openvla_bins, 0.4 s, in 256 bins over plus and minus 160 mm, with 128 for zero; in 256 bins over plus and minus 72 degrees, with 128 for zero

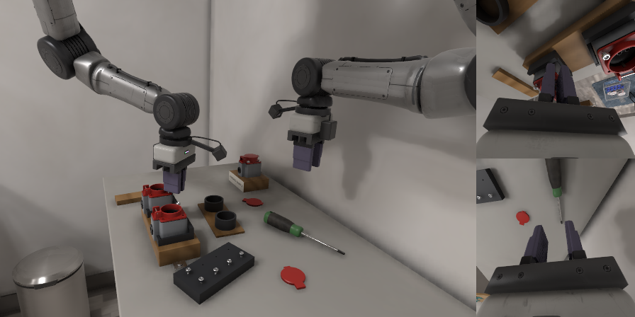R 146 7 627, -4 95 30, 63 -21 75, 30. L -146 62 677, -10 94 32, -33 27 -90, 8. Base. Camera 372, 4 -95 -30

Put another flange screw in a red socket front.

128 128 128 128 128 128 82 129 128 129 128 128 128 1 128 128 128
